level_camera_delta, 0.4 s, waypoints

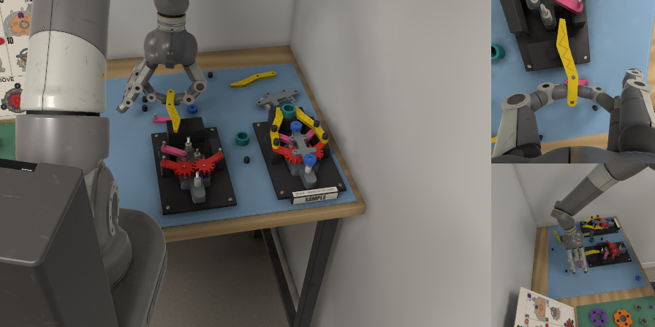R -129 792 969, -4 98 -21, -100 -5 -2, 11, tips 0 -19 157, 30 102 174, 0 15 159, -30 97 175. Base. Camera 1658, 4 71 70, 100 -5 0

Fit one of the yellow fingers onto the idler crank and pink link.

R480479564514494501489t500503498i500506496m500494497r500499501 B500500500
